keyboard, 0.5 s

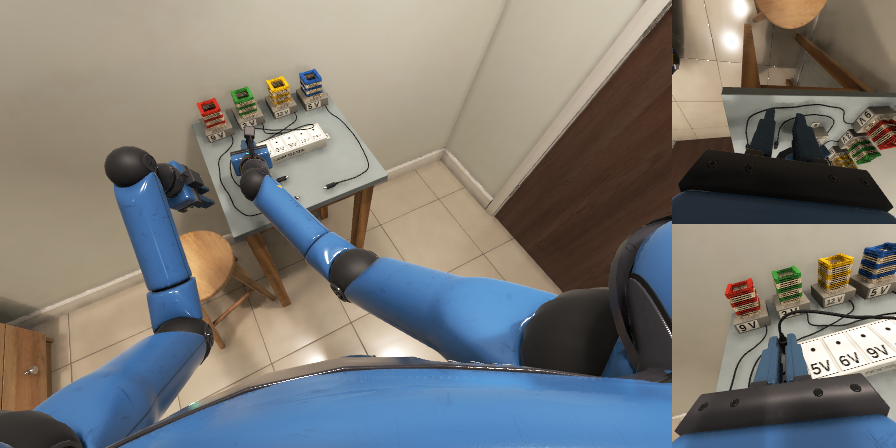R -246 631 629, -30 34 89, 95 0 32, 11. L -322 614 439, 15 91 38, -44 -28 85, 26. Camera 1501, 0 86 51, 100 0 0

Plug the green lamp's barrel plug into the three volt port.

R> f19 s1 x11
